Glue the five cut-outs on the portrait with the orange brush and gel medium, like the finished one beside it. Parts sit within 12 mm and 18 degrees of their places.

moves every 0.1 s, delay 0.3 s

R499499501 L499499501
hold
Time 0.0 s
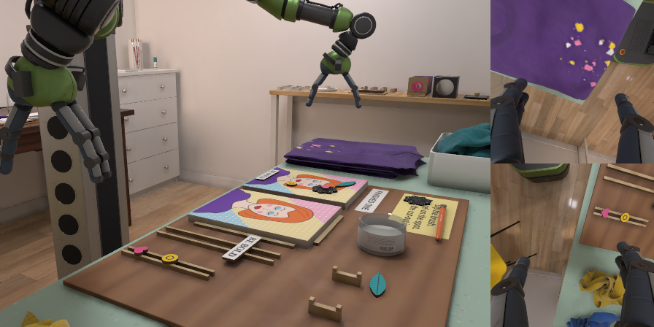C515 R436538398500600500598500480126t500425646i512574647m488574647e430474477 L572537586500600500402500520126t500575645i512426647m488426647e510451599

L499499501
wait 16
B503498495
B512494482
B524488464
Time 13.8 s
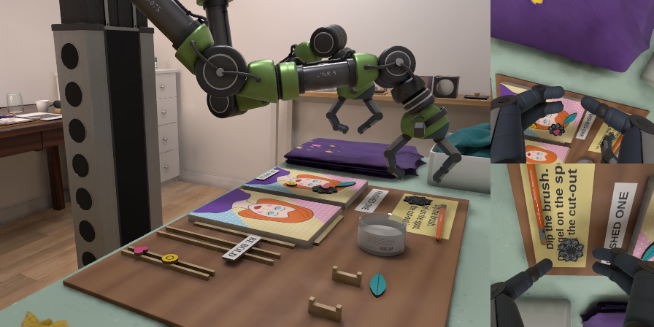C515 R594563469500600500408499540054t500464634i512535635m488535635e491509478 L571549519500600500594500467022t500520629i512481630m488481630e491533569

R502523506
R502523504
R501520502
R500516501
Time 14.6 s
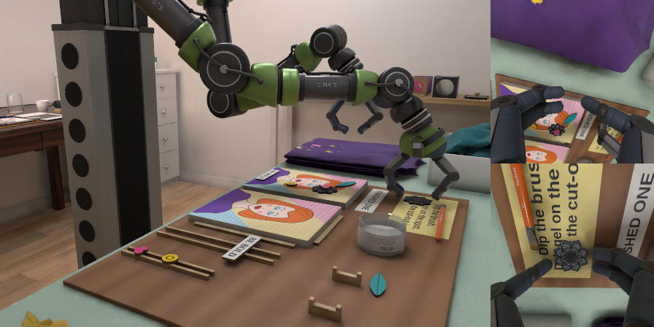C515 R595575471500600500408500540054t500464634i512535635m488535635e493507479 L571549519500600500594500467022t500520629i512481630m488481630e491533569

hold
R498501500
hold
R499501500
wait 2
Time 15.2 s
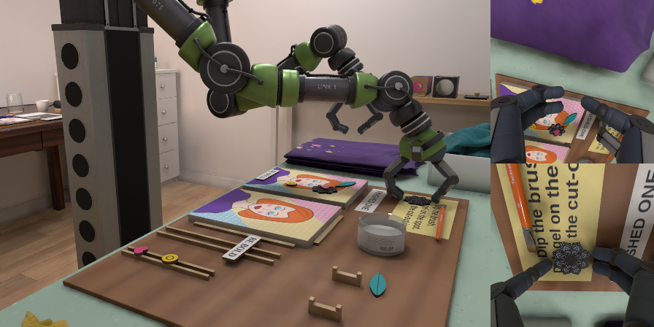C515 R595576470500600499409501540054t500464634i512535635m488535635e493507479 L571549519500600500594500467022t500520629i512481630m488481630e491533569

hold
R498501500t500505496i500495496m500495496
R498502500
R499502500i500495497m500495497
R499501500t500503499i500496499m500496499
R499501500t500506500i500495500m500495500
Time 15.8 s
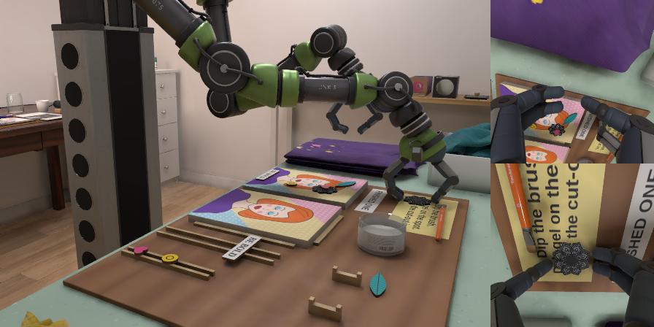C515 R595576470500600499409501540047t500468631i512532632m488532632e493507479 L571549519500600500594500467022t500520629i512481630m488481630e491533569

Rt500501500i500500499m500495500
Rt500501499i500499499m500499499
Rt500503498i500497499m500498499
R499502500
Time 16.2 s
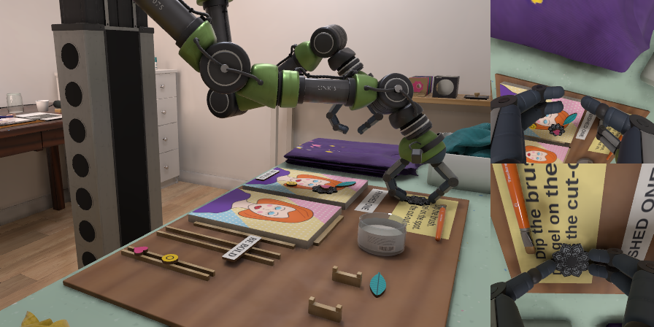C515 R595576471501600499409501540040t500471630i512529631m488528631e493507479 L571549519500600500594500467022t500520629i512481630m488481630e491533569

Rt500504499
Ri500497499m500497499
R498501500t500504499i500496499
R498499500m500496499
R498496500t500505499i500495499
R498489500
R499479500t500507497i500494498m500495498
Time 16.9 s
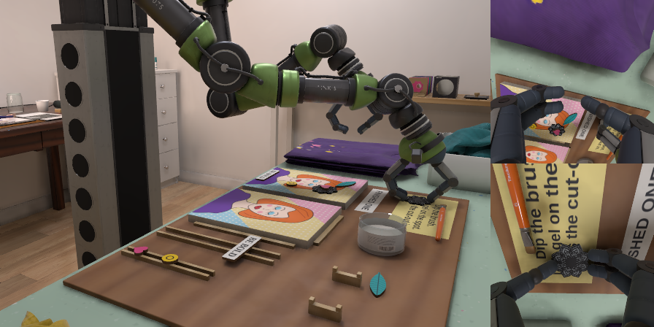C515 R595576471501600499409501540039t500472629i512529631m488528630e493507479 L571549519500600500594500467022t500520629i512481630m488481630e491533569

R499467500
R499459500t500508497i500493498m500494499
R498460500
R498468500t500510496i500492497m500493498
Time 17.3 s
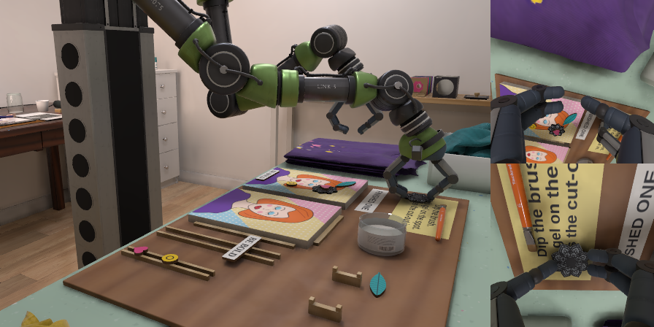C515 R595573471501600500409501540039t500472629i512528631m488527630e492508479 L571549519500600500594500467022t500520629i512481630m488481630e491533569

R498481500
R499491500
hold
hold
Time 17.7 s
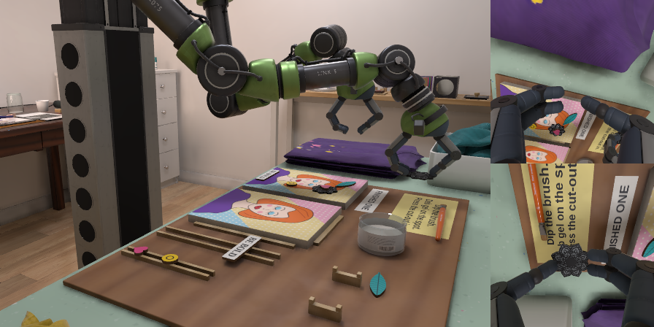C515 R595560471501600499409501540039t500472629i512528631m488527631e492508479 L571549519500600500594500467022t500520629i512481630m488481630e491533569

hold
B500497500
B500489500
B499476500
B498464500
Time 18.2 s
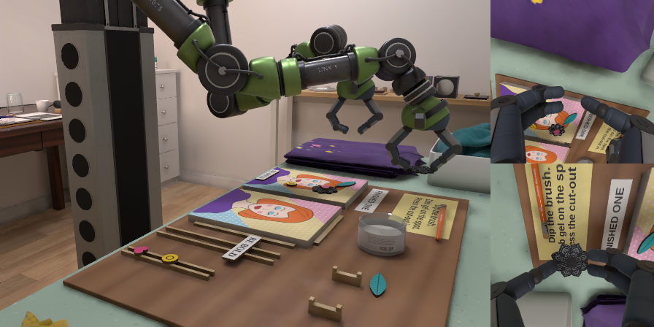C515 R595559471500600499409501540039t500472629i512528631m488527631e492508479 L571549519500600500594500467022t500520629i512481630m488481630e491533569

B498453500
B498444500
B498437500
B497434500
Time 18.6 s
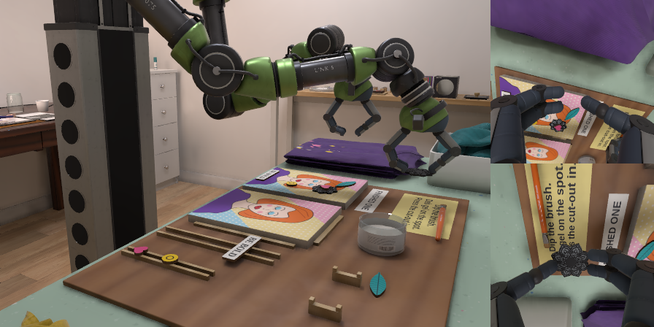C515 R589559462500600499409500540039t500472629i512528631m488527631e484508467 L565549510500600500594500467022t500520629i512481630m488481630e484533557

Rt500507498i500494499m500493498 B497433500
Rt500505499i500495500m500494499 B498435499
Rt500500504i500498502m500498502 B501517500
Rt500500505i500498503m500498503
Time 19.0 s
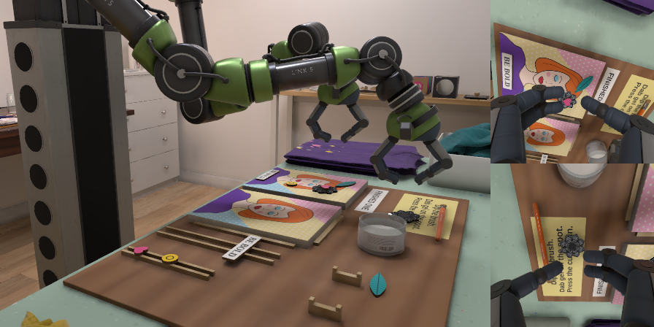C515 R575559439500600500409500540023t500481625i512521628m488521628e470508445 L551549487500600500594500467022t500520629i512481630m488481630e470533534

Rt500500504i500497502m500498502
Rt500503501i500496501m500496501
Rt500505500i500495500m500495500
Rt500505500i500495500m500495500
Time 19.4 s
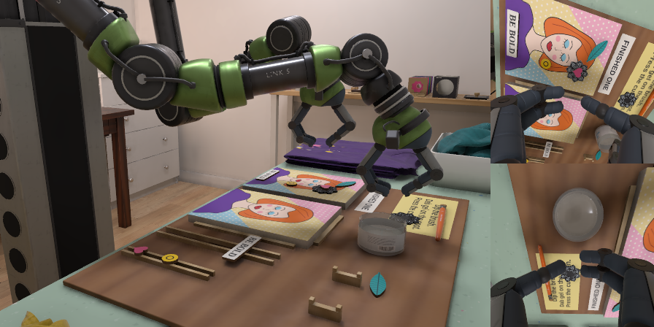C515 R570559432502600502409501541017t500483629i512518630m488517630e472506448 L546547480501600502594500466022t500520629i512481630m488481630e470533537

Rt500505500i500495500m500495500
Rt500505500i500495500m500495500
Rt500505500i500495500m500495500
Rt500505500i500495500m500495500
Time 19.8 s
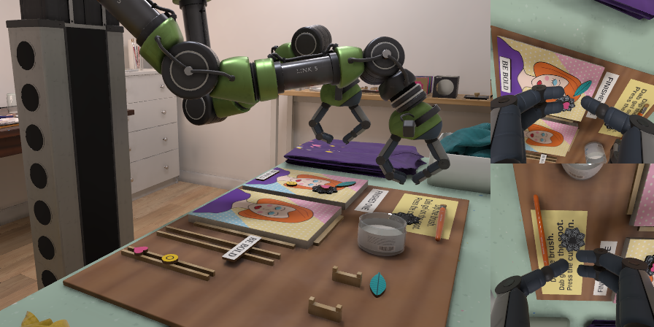C515 R579560443500600499408500540007t500488629i512512631m488512631e473509449 L555550491499600499594500467022t500520629i512481630m488481630e474533539

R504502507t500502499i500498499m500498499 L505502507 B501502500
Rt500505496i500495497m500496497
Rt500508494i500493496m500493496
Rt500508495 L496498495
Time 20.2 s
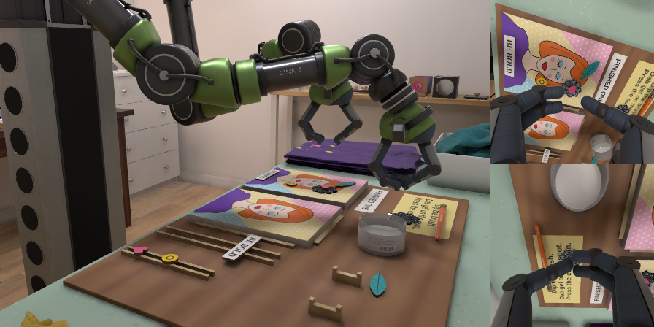C515 R574559439501600500409501540000t500494629i512506631m488506631e472508448 L550549487500600500594500466022t500520629i512481630m488481630e472533537

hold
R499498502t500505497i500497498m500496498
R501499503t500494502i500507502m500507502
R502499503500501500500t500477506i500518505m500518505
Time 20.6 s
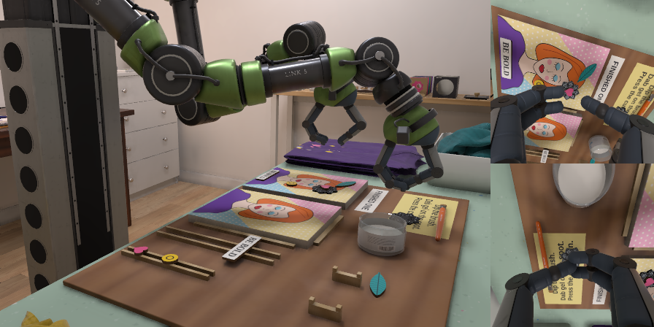C515 R575560437500600500409500541000t500497627i512503629m488503629e472508447 L551549485500600500594500466022t500520629i512481630m488481630e473533537

R502499503t500471506i500530505m500530505
R502498504t500474504
R503498506500502500500
R504498508
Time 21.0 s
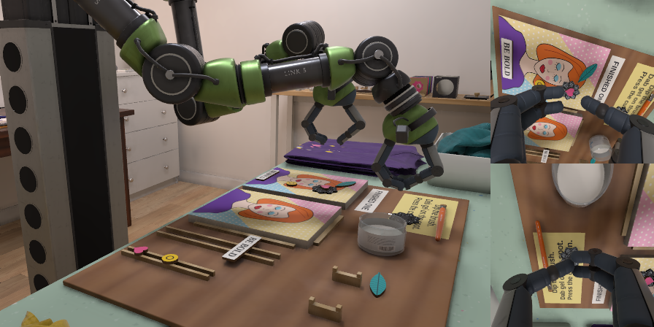C515 R575559439500600500409500541024t500479632i512520633m488519633e473508448 L551549486500600500594500466022t500520629i512481630m488481630e473533537

R505498509500502500500
R505499508
R504502507501501500500
R503504505
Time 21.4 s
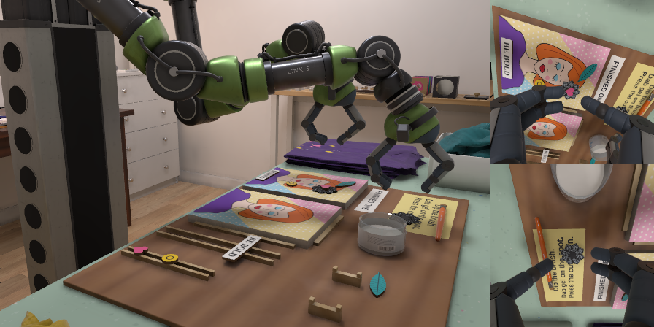C515 R577559440500600499410500543053t500464633i512534634m488534634e474506449 L551549486500600500594500466022t500520629i512481630m488481630e473533537

R502505504500501500500
R501507502
R500508501
R499508500
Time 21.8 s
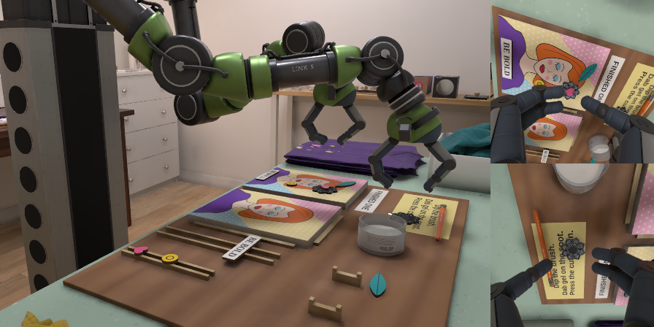C515 R578560443500600500410500544053t500464633i512535634m488534634e476504450 L551549486500600500594500466022t500520629i512481630m488481630e473533537

R499505500
R498504500
hold
hold
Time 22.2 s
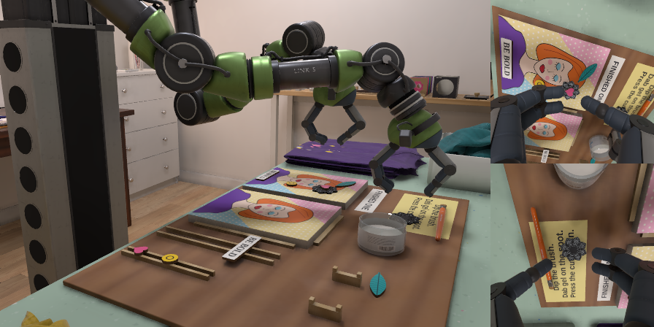C515 R579563443500600500410500544053t500464633i512535634m488534634e477504450 L551549486500600500594500466022t500520629i512481630m488481630e473533537

hold
R499503502
R499509504
R499517506
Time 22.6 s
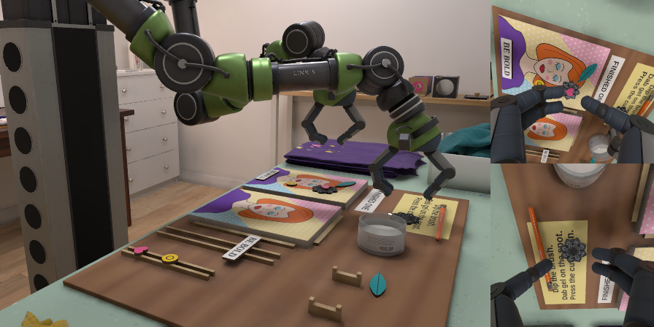C515 R579564443500600500410500544053t500464633i512535634m488534634e476504450 L551549486500600500594500466022t500520629i512481630m488481630e473533537

R499522506500499499500
R499522505
R499519502
R499515501
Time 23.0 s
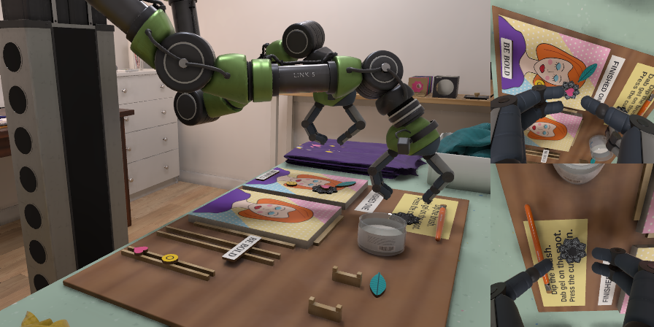C515 R579569445500600500410500544053t500464633i512535634m488534634e477503451 L551549486500600500594500466022t500520629i512481630m488481630e473533537

R498511500
R498506500
hold
hold
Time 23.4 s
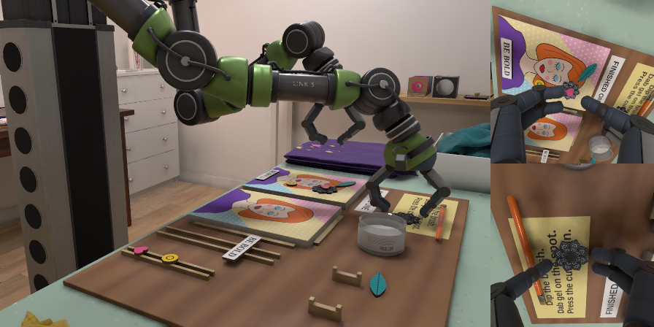C515 R579574446500600500410500544053t500464633i512535634m488534634e478502451 L551549486500600500594500466022t500520629i512481630m488481630e473533537

hold
R499500500t500504496i500496496m500496496
R499501500t500505496i500495496m500495496
R499502500
Rt500504499i500496499m500497499
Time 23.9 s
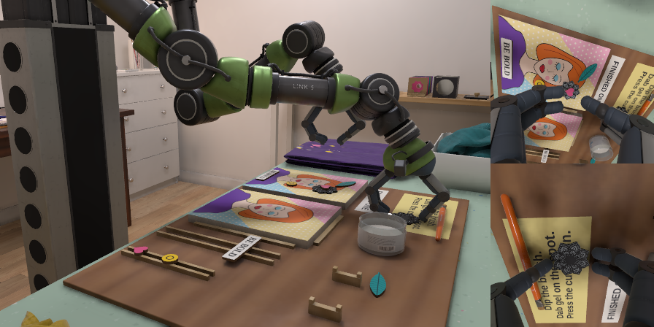C515 R579576446501600500410501544051t500465632i512534633m488533633e478502451 L551549486500600500594500466022t500520629i512481630m488481630e473533537

R498501499t500505500i500495500m500495500
R498501499t500505500i500495500
Rt500505500i500501500m500500501
Rt500502499i500499499m500499499
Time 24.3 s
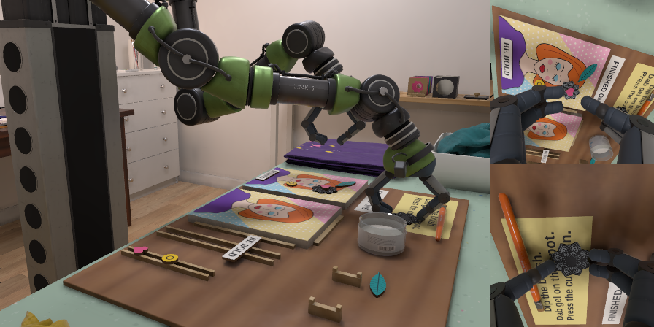C515 R579576446501600500410501544042t500470629i512529630m488529630e478502451 L551549486500600500594500466022t500520629i512481630m488481630e473533537

Rt500505497i500495498m500495498
Rt500508496i500492498m500491497
R498501500t500510496i500491498m500491497
Ri500491497
R498499500
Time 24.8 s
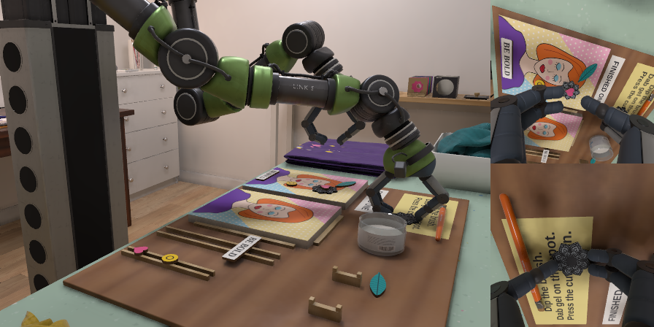C515 R579576445501600500410501544038t500472629i512528631m488528631e478502451 L551549486500600500594500466022t500520629i512481630m488481630e473533537

R498496500
R498489500
R498482500
R496473500
R491469499500501500500
R482472498500502500500
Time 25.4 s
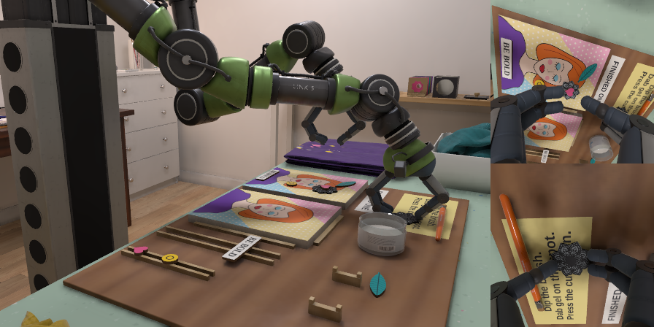C515 R579574446501600500410501544038t500472629i512528631m488528631e477503451 L551549486500600500594500466022t500520629i512481630m488481630e473533537

R471478496500503501500
R458484494500504501500
R447486493500505501500
R439488490500506500500
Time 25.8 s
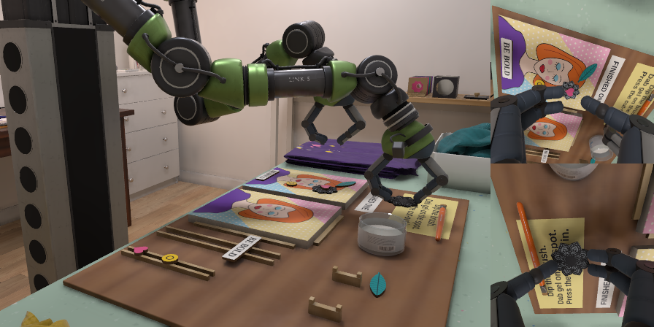C515 R574565445501600500411501545038t500472629i512528631m488528631e471509451 L551549486500600500594500466022t500520629i512481630m488481630e473533537

R435490487500507500500
R434492481500508500500
R434493477500508501500
R436495474500508501500
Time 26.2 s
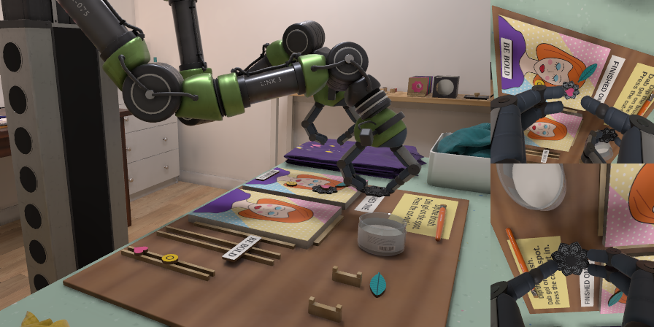C515 R556560442501600500414501551038t500472629i512528631m488528631e455521450 L551549486500600500594500466022t500520629i512481630m488481630e473533537

R438496472500508501500
R442497472500508501500
R448498474500507501500
R459499480500505501500
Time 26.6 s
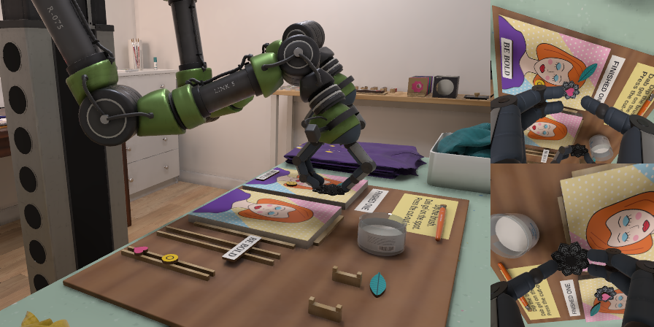C515 R537559435501600500418501558038t500472629i512528631m488528631e437529448 L551549486500600500594500466022t500520629i512481630m488481630e473533537

R471499486
R484499492500502500500
hold
hold
